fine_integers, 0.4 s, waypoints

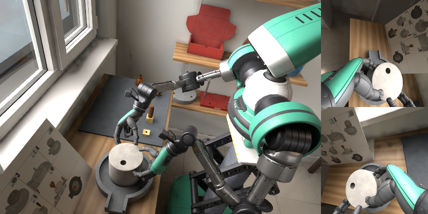R 514 108 157, -22 79 -57, 80 -19 -57, 66, tips 15 6 125, 23 89 125, 5 87 125, -10 40 66, -21 39 59. L 456 185 158, 70 -43 -57, -4 -82 57, 70, tips 15 -6 124, 25 -92 125, 7 -90 125, -10 -40 66, -21 -39 59. Base. Camera 453 682 849, -6 -76 -64, -99 -5 14
51418,10817,15701,-18883,-11248,-2948,6643,1502,646,12452,2333,8853,12502,540,8726,12478,-1009,3989,6604,-2144,3854,5944,45605,18511,15843,23557,2550,9841,6968,1522,-634,12429,2515,-9190,12532,697,-9014,12515,-1012,-4011,6569,-2104,-3896,5912,0,0,0

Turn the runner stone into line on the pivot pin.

51730,11322,15586,-18013,-12328,-2208,4757,1509,705,12446,2247,7699,12514,636,7953,12433,-1013,3994,6621,-2054,3879,5889,45415,17655,15655,23444,3724,10298,5319,1529,-643,12432,2298,-7749,12506,696,-8260,12516,-1022,-4029,6628,-2114,-3923,5988,-16,9,3
